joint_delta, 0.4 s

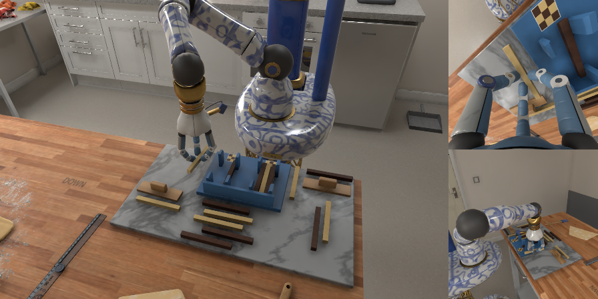R joints -91 -58 -88 123 -61 74 8, 389 -146 63, 0 1 -100, 92 39 0, 15, tips 0 -14 146, 15 9 146, -13 7 146. Torso joints 563. Base. Camera 1013 133 625, -74 -24 -63, -29 96 -3

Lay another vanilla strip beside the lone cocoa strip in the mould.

R430515539469554525489496t500501500i497498498m502500500 B500500500
